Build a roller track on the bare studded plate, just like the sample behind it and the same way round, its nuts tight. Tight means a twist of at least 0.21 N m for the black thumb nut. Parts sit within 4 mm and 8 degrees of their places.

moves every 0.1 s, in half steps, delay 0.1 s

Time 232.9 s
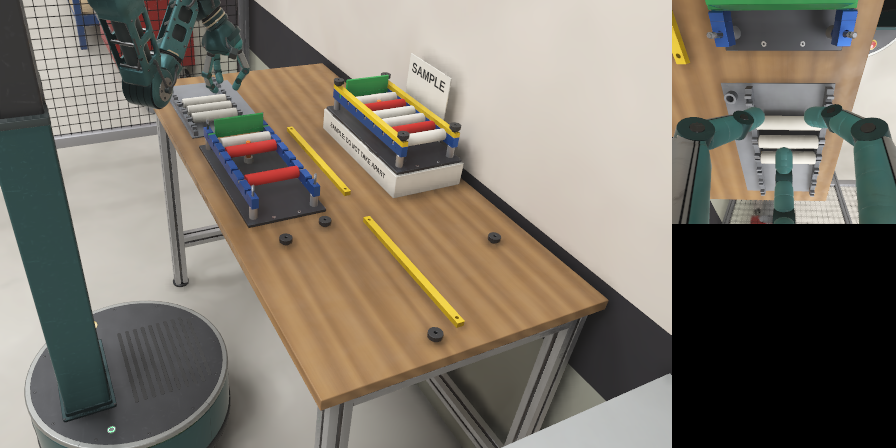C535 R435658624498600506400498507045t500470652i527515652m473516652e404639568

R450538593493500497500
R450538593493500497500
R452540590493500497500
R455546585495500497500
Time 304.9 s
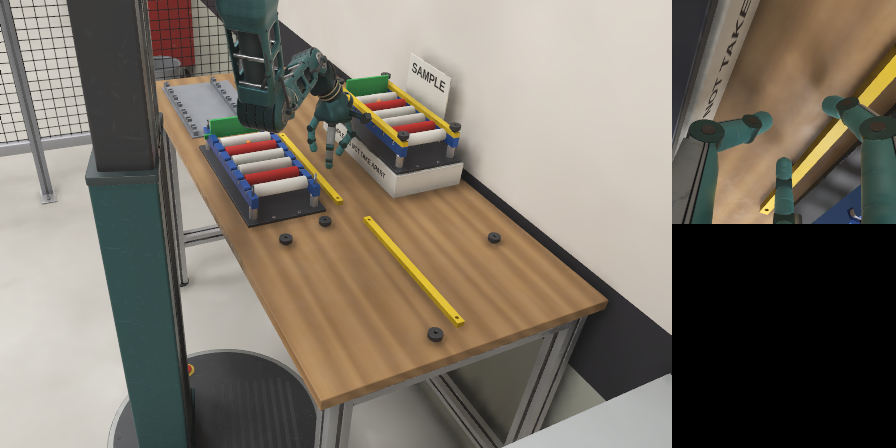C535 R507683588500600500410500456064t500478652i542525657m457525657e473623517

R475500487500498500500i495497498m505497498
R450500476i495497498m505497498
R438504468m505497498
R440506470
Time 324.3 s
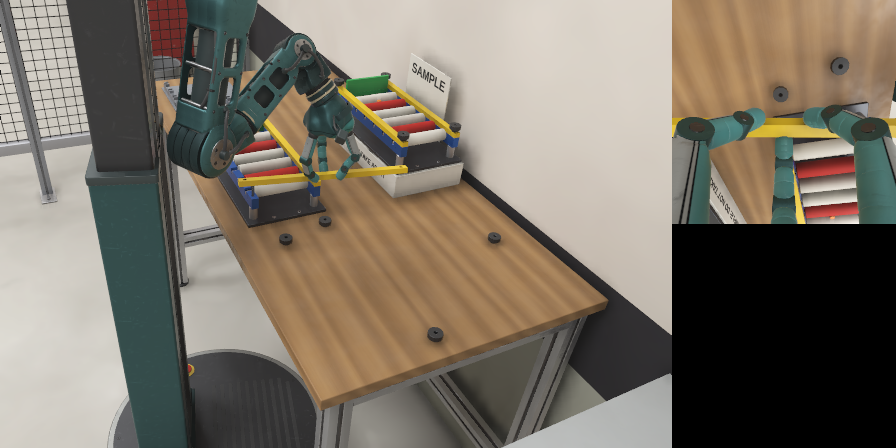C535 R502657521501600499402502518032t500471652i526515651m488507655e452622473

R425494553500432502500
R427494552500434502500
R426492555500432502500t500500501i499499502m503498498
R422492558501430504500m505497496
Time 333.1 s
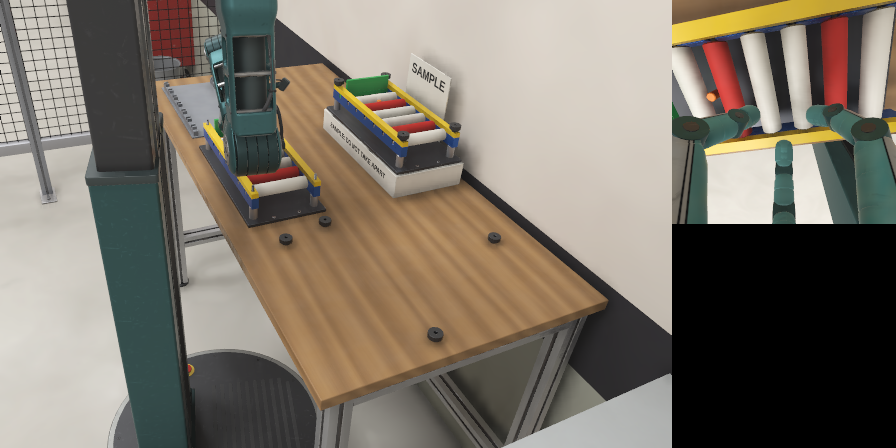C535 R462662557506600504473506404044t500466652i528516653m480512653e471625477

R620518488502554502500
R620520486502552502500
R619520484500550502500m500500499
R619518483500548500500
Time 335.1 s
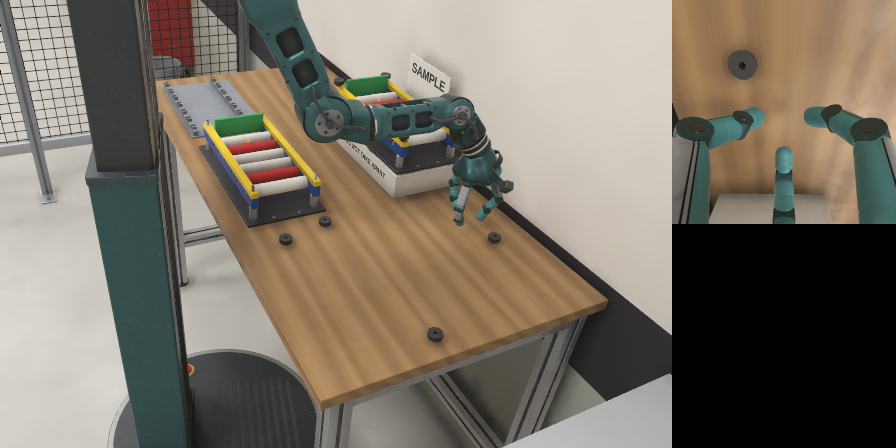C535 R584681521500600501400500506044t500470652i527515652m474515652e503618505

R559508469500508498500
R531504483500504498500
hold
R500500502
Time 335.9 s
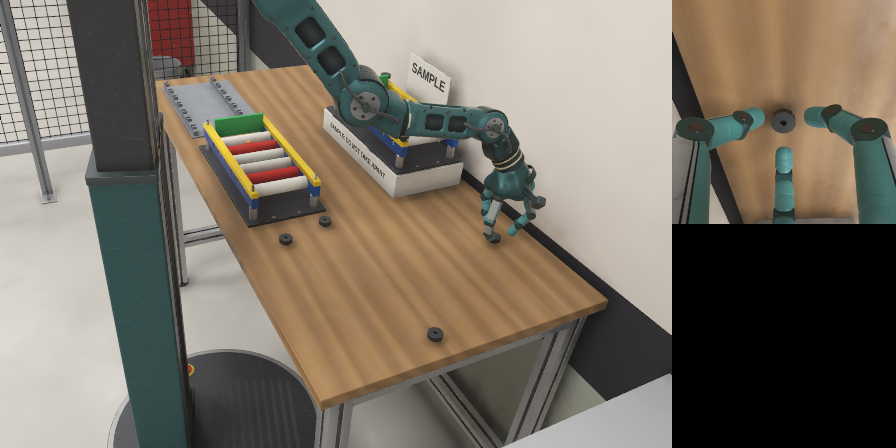C535 R597683514500600500401500513044t500470652i526515652m474515652e516610504

R501524504t500505500i496498500m504498500
R500528502t500504500i496497500m504498500
R500520502t500504500i496498500m504498500
Rt500504500i496497500m504498500
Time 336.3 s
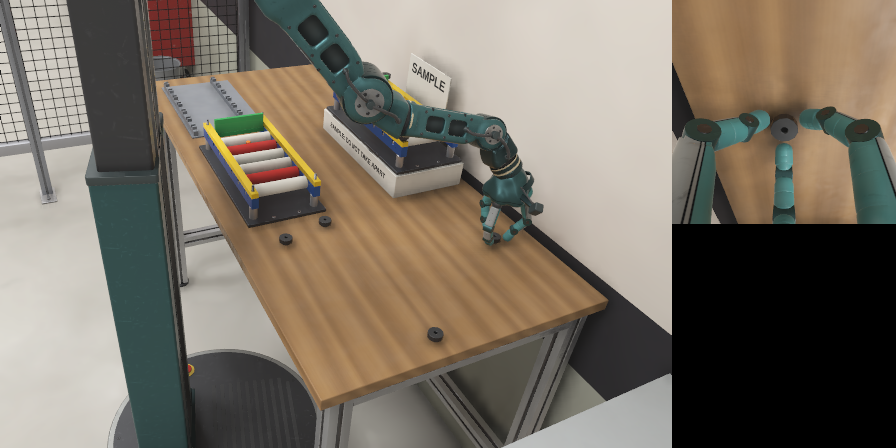C535 R597688515500600500401500513033t500476652i522513652m479512652e519608505

R500500500t500504500i496497500m504498500
Rt500504500i496497500m504498500
Rt500499500i499500500m504498500
Rt500503499i496497498m503498499
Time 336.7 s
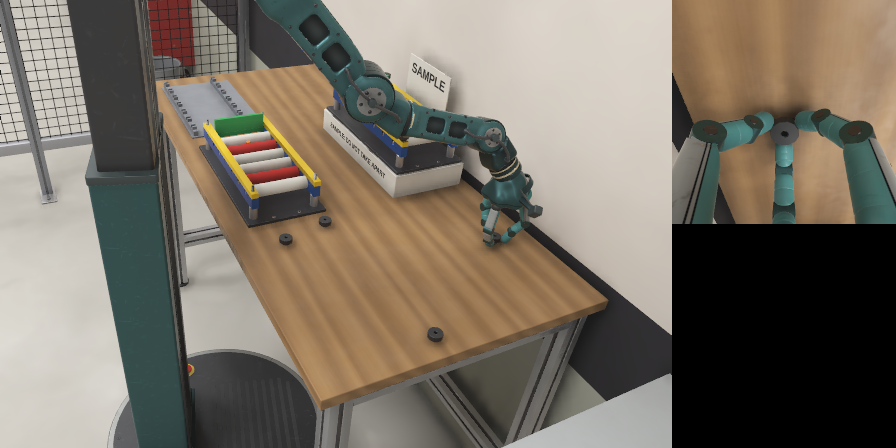C535 R597689515500600500401500513025t500480653i519511653m482510653e519608505

Rt500507497i490494495m508495496
Rt500511496i487492494m511494494
Rt500509496i488493494
hold
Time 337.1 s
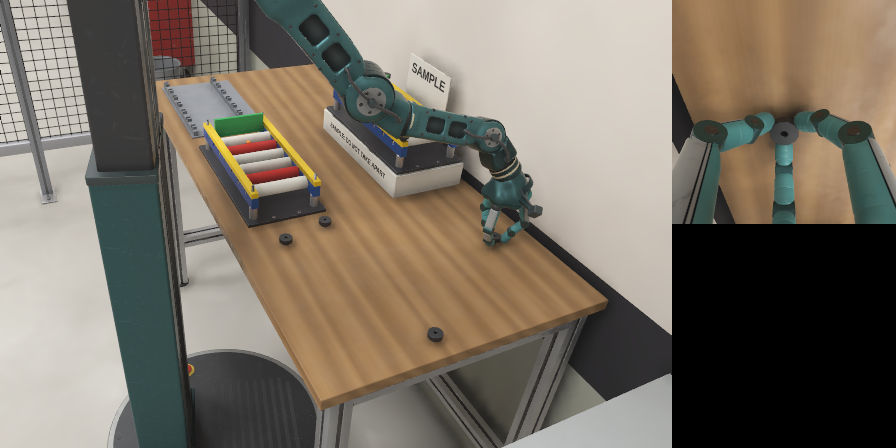C535 R597689515500600500401500513023t500480652i517510652m483510652e519608505

R498496500
R495476503
R485456507
R458448521500502500500
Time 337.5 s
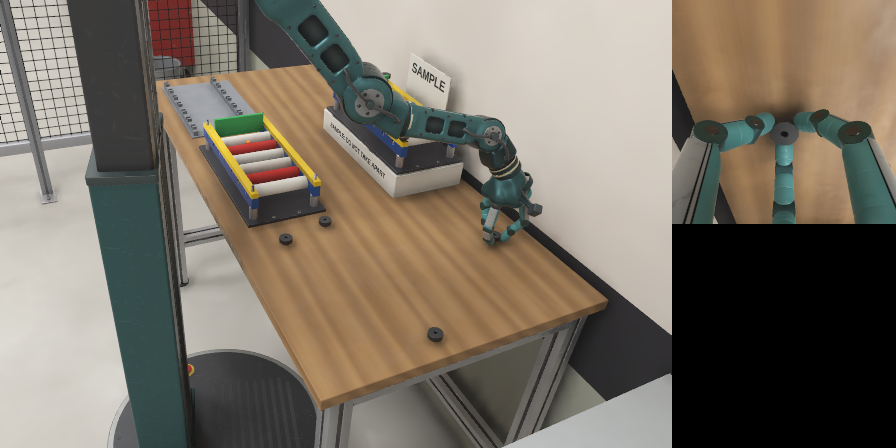C535 R597687515500600500401500513022t500481652i517510652m484509652e517609505

R427450532t500510496i487492494m511493494
R405462541t500510495i487492493m512493493
R396476547i487492493
R392486550i487492493
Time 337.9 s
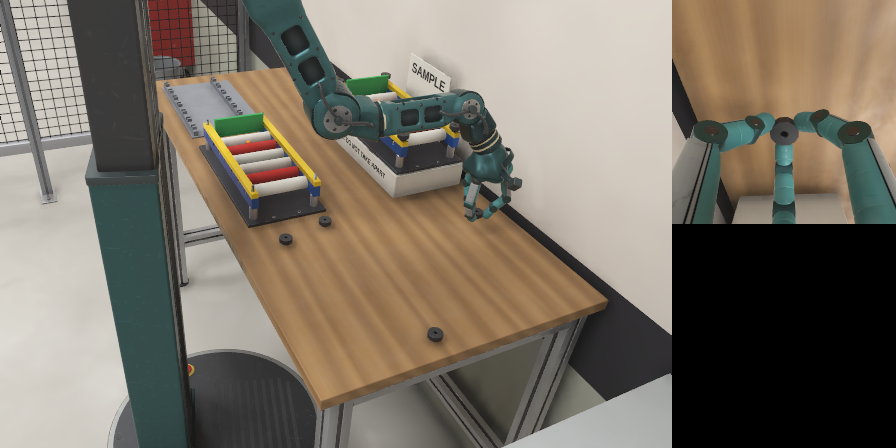C535 R583676521501600500401501514022t500481652i517510652m484509652e502618505

R394488551500498502500
R394488551500494502500
R395488553500488502500
R396488557500484502500
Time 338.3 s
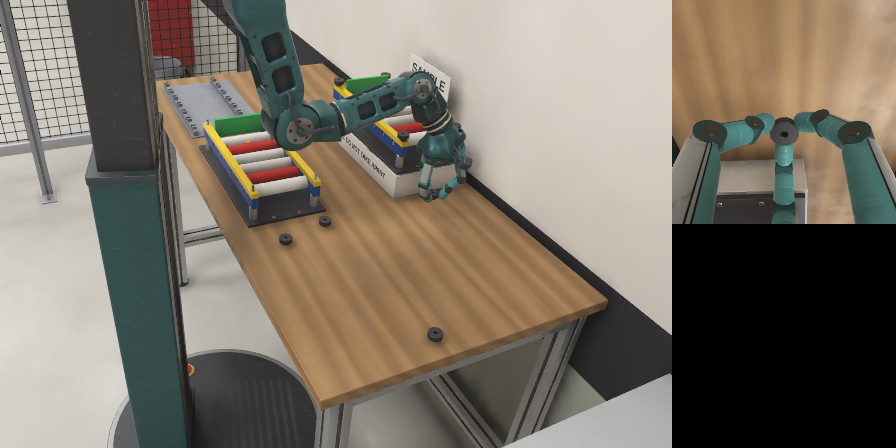C535 R560673532501600500401501512022t500481652i517510652m484509652e484624504

R396490559500482502500
R399490561500476502500
R399488563500470502500
R402488566500466502500
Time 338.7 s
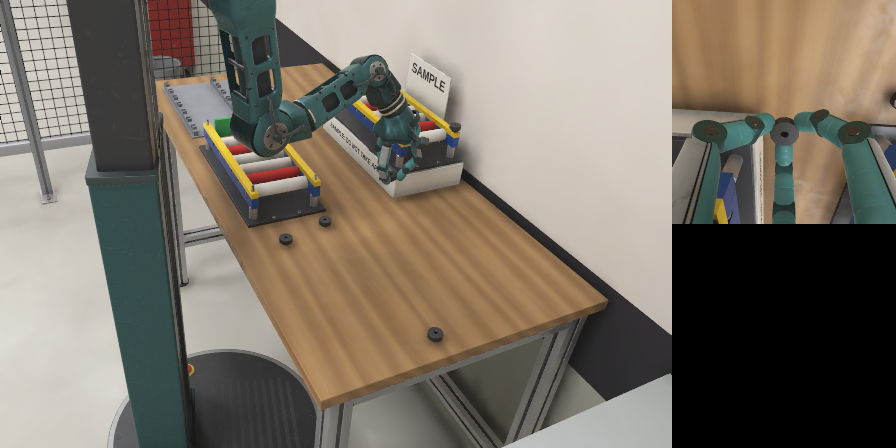C535 R538670544501600500400501498022t500481652i517510652m484509652e472626500

R402488568500462502500
R405488572500458502500
R405488574501454504500
R408488577501452504500
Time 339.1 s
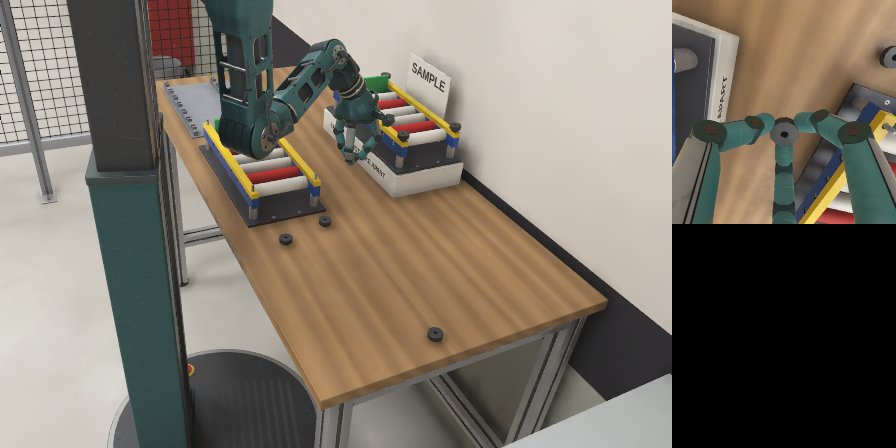C535 R517667559502600500404501470022t500481652i517510652m484509652e468626498

R411488581500450502500
R411488583500448502500
R411488583500448502500
R414488584500446502500
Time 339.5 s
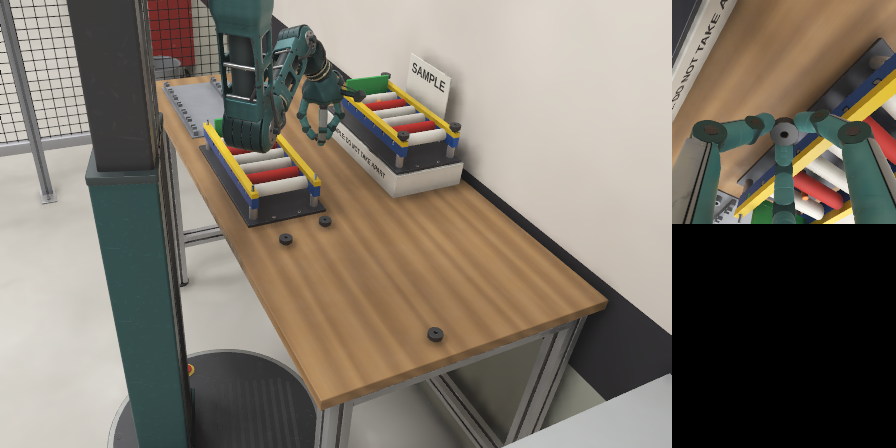C535 R498665575501600500421500438022t500481652i517510652m484509652e468626503

R417486588500446502500
R417486588500448502500
R419488587500448502500
R420494587502450502500t500510496i487491493
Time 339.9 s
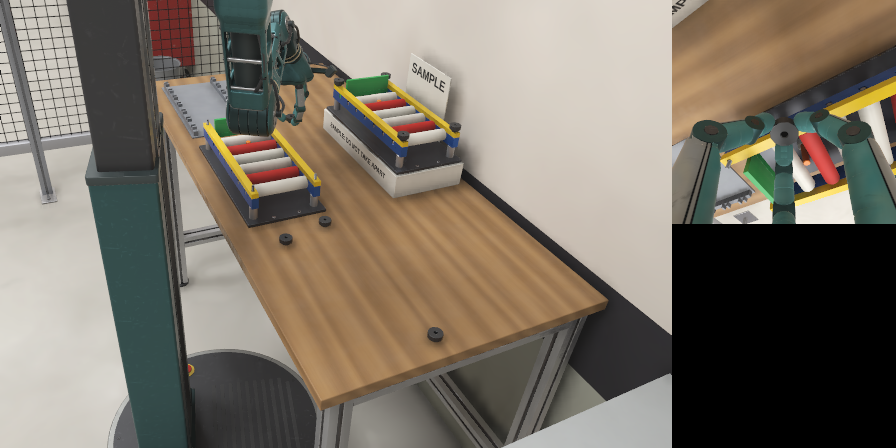C535 R480662593501600499451500413022t500481652i517510652m484509652e467624515

R427500581502454502500
R444514561500464502500i487491493
R464526541500476502500i487491493
R483520518i487491493
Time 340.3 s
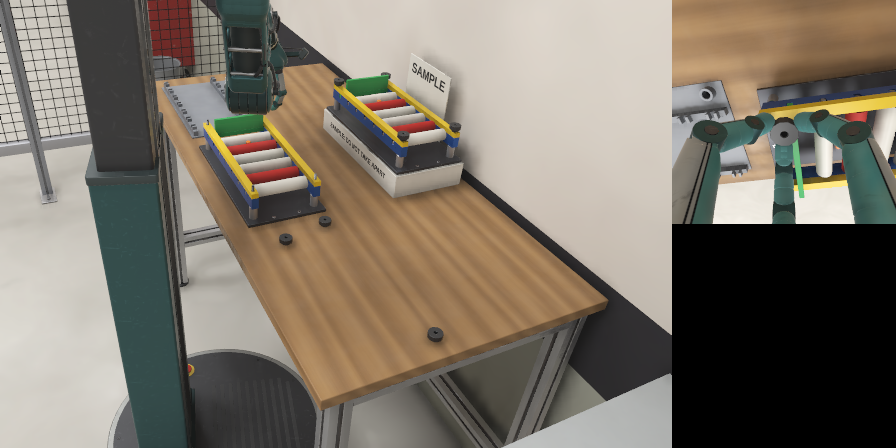C535 R465662609501600499482499402022t500481652i517510652m484509652e465620528

R495508505i487491493
R500500500i487491493
Ri487491493
Ri487491493
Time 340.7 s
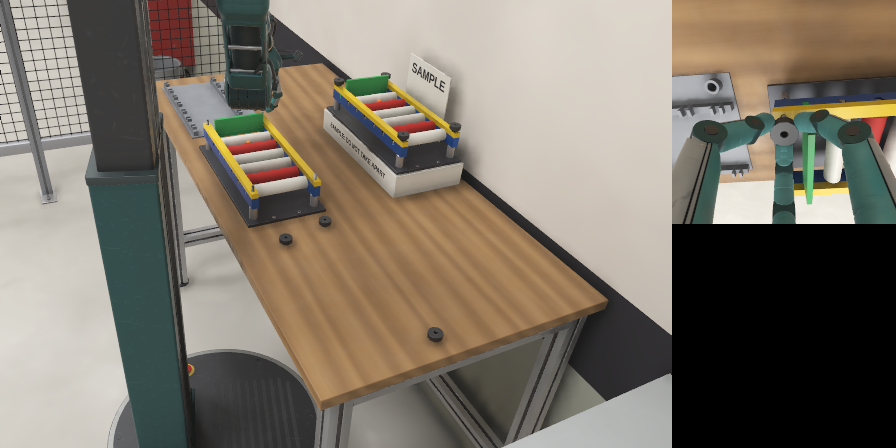C535 R462665612500600499486499401022t500481652i517510652m484509652e464619530

R500502500i487491493
Ri487491493m511493494
R500504500i487491493m511492494
R500506500i487491493m511492494
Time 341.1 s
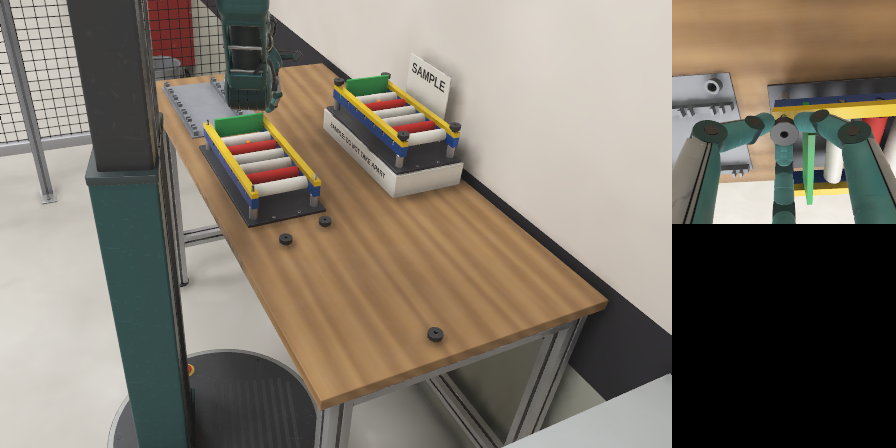C535 R462665612500600500486500401022t500481652i517510652m484509652e464619529

R500508500i487491493m511492494
R500508500i487491493m511492494
R500506500i487491493m511492494
Ri487491493m511492494
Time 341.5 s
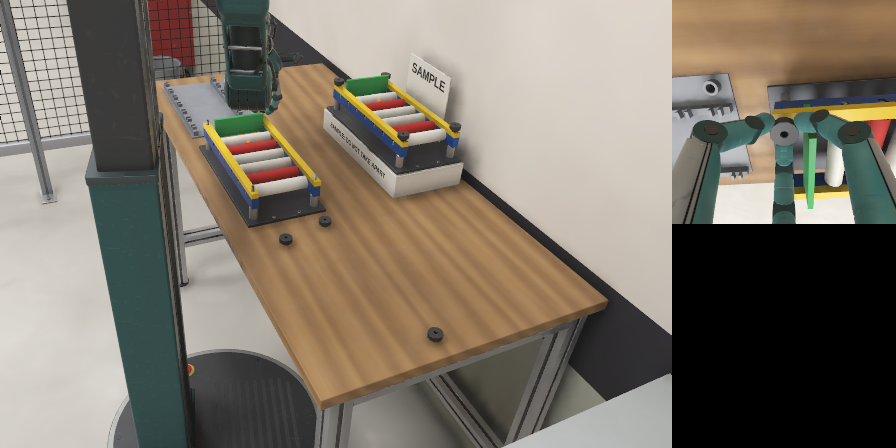C535 R462667612500600500486500401022t500481652i517510652m484509652e464619529

Ri487490493m511492494
Ri487490493m511492494
Ri487490493m511492494
R500504500i487490493m511492494
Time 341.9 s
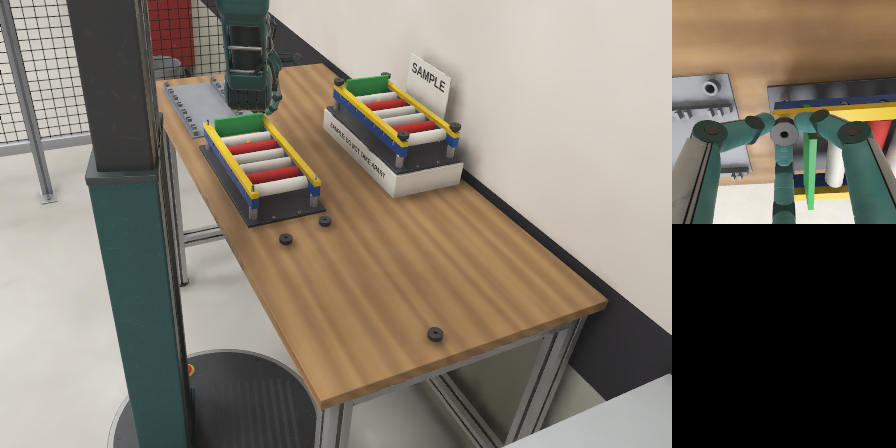C535 R462667612500600500486500401022t500481652i517510652m484509652e464619529

R500508500i487490493m511492495
R502510498i487490493m511492495
R500506500500504500500i488490493m511492494
R500502500500522500500i488490493m512492494
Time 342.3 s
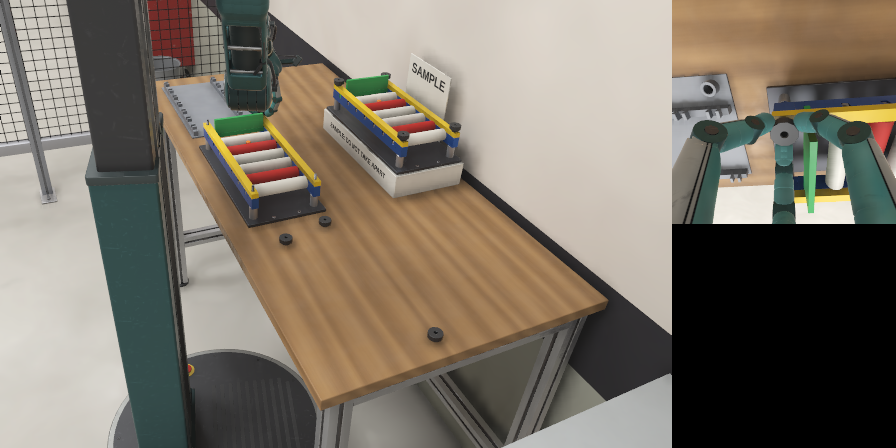C535 R462668611500600500486500401022t500481652i517510652m483510652e464619529

R500500500500544500500i488490493m512492494
R500500500500554498500i488490493m512492494
R500500500500552498500i488490493m511492494
R500500500500532498500i488490493m511492494
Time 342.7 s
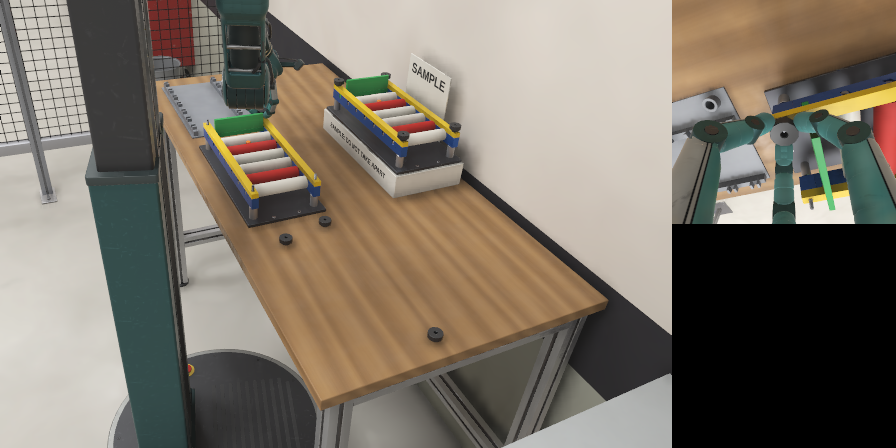C535 R462669611500600499460499408022t500481652i517510652m483510652e462619530

R502498500500512500500i488490493m512492494
Ri488490493m512492494
Ri488490493m512492494
Rt500508497i491493495m509493495
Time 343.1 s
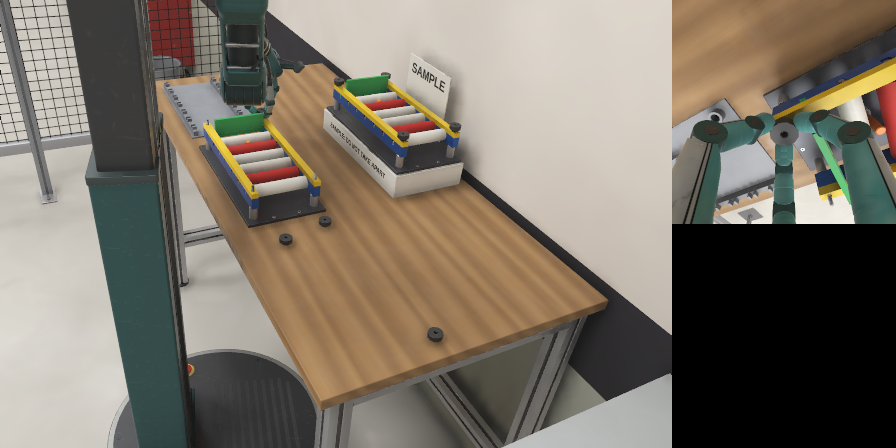C535 R462669611500600499447499415022t500481652i517510652m483510652e461618532

Rt500503499i497497499m503498499
Rt500499500i501500500m499500500
Rt500499500i501501500m499501500
Rt500498500i501501500m499501500
R500500500t500498500i502501500m498501500
Rt500494500i505503500m495503500
Rt500489500i509505500m490506499
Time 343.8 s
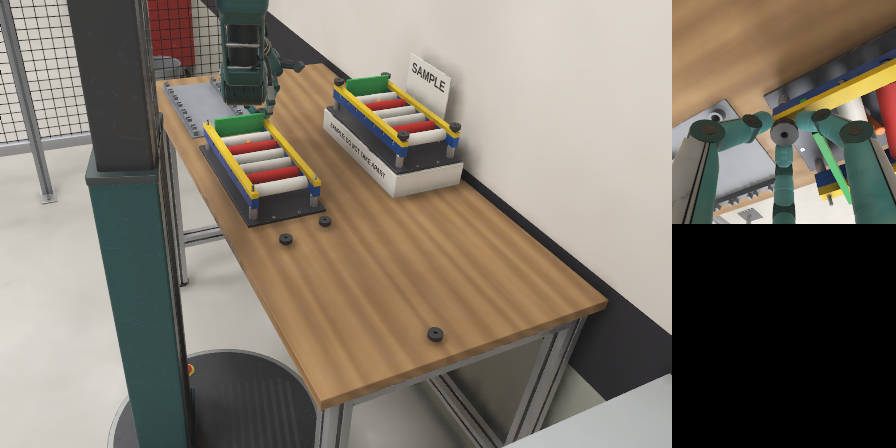C535 R462669612500600499447499415028t500478652i519511653m480511653e461618532

Rt500489500i509505500
Ri507504500m493504500
hold
hold
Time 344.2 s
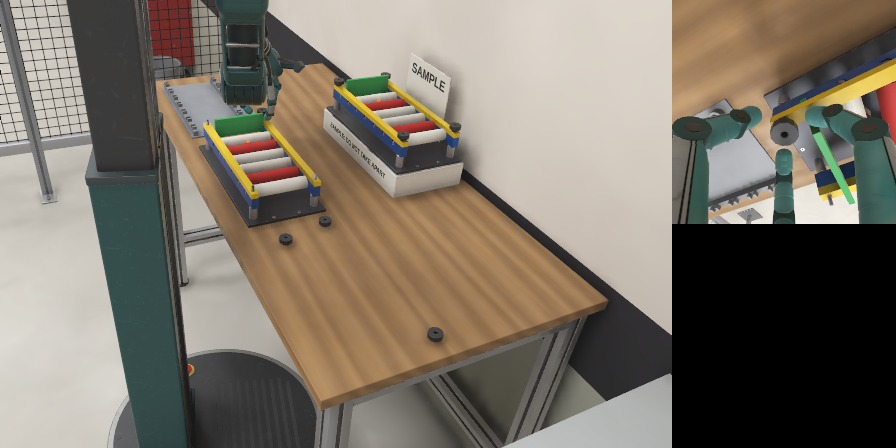C535 R462669612500600499447499415050t500467652i528516653m471517652e461618532

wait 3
R500502500
R503502495
R520500471
R537498455502500500500
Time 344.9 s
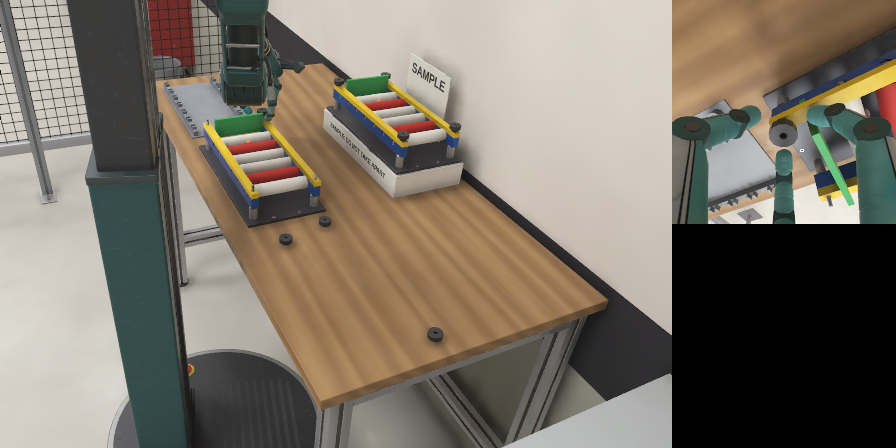C535 R463669611500600499448500415052t500466652i529517653m470517652e462618532

R535498482
R523498522
R508500535
R500500537
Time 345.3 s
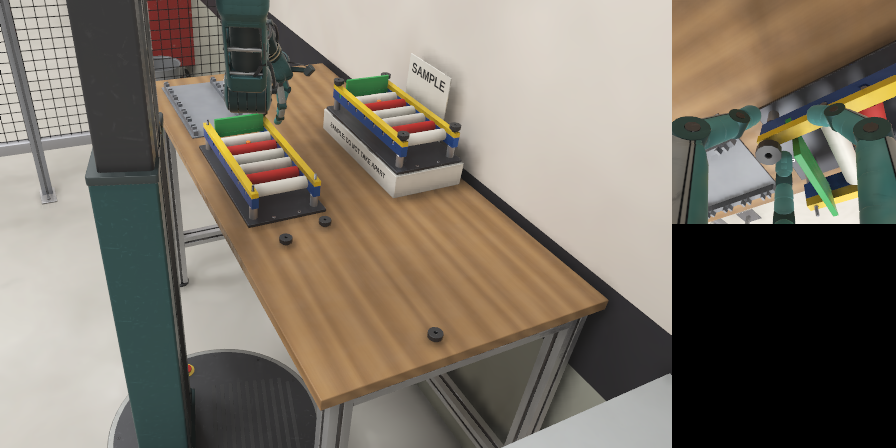C535 R469669608500600499448499415055t500466652i529517653m466520653e464620528

R508502535m507496499
R517502533m510494498
R528500525m511493498
R530498518m513493497
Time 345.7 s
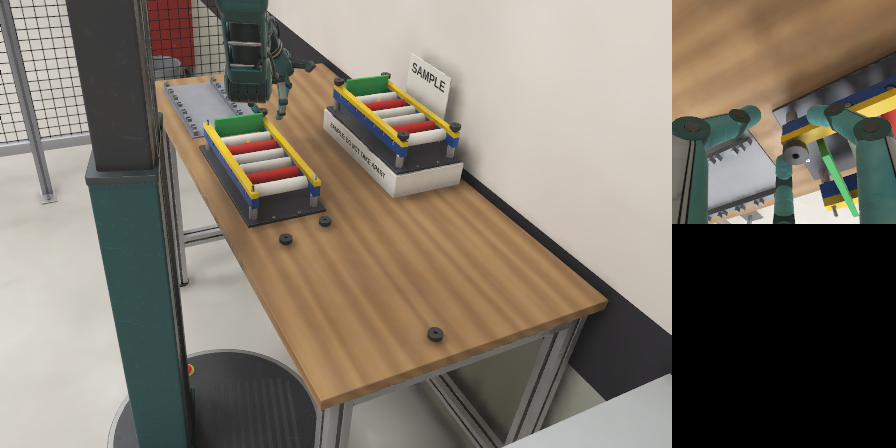C535 R470669615500600500448500415057t500466652i529517653m464521654e464617533

R504500520m513493497
R471500517
R447500481m499500501
R447500442m495503501
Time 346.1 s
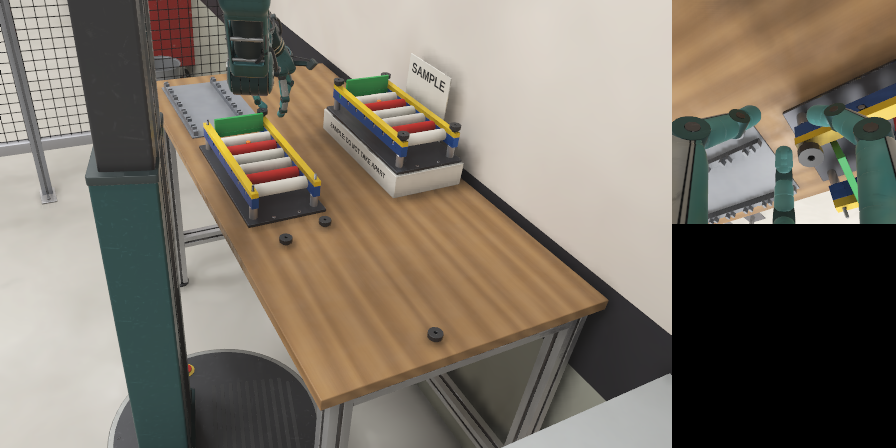C535 R469669618500600500447500415047t500466652i529517653m476514651e464615538

R489500431
R533500444
R538500486
R519502522
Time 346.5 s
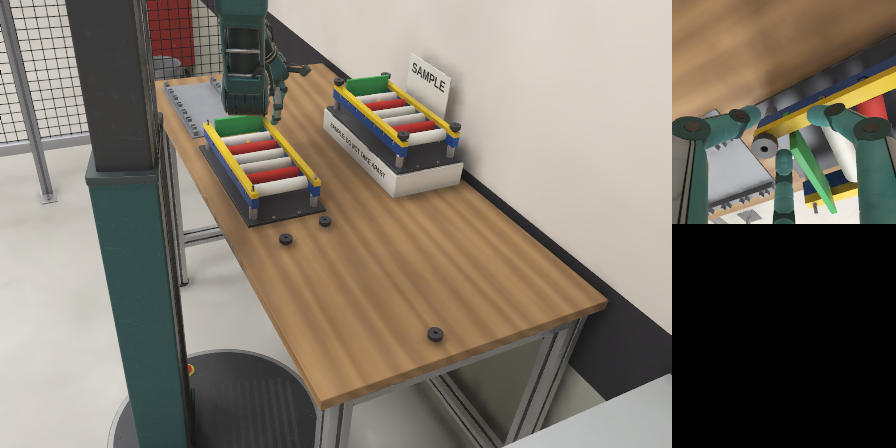C535 R468669606500600501447501415051t500466652i529517653m471517652e463620526

R504500536
R498498537
R508500539
R520502535m509495499
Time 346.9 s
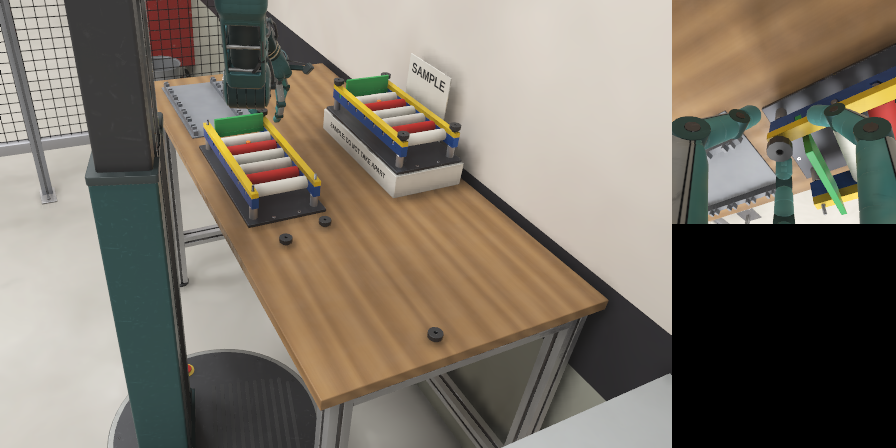C535 R468669611500600500448500414057t500466652i529517653m463521653e464619530

R530502526m511494499
R530500518m512493499
R504500518m512493498
R469500517m509495498
